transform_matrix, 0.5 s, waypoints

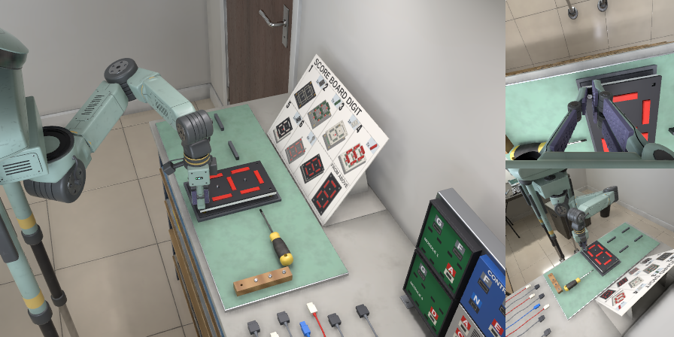R 562 -70 65, 0 0 -100, 21 98 0, 8. Base. Camera 333 -1082 1115, 26 69 -67, 94 -34 0
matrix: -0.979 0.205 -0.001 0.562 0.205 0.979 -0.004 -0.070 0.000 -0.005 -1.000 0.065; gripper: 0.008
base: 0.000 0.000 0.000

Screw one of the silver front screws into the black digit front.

matrix: -0.552 0.834 0.002 0.565 0.834 0.552 0.000 -0.066 -0.001 0.002 -1.000 0.066; gripper: 0.023
